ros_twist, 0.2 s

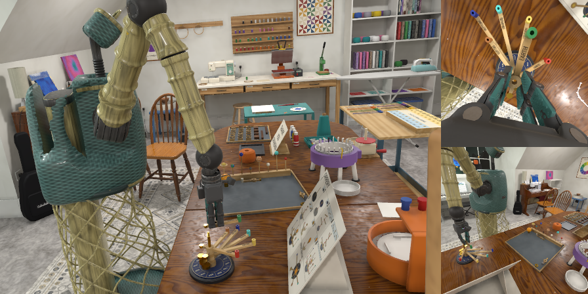R 363 -604 943, 0 0 -100, -7 -100 0, 21. Base. Camera 132 -1646 1560, 24 92 -32, 96 -27 -8

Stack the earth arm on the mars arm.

twist: {linear: {x: -0.031, y: -0.007, z: -0.007}, angular: {x: 0.00, y: 0.00, z: 0.00}}
gripper: {position: 0.000}
cmd_vel: {linear: {x: 0.000, y: 0.000}, angular: {z: 0.00}}
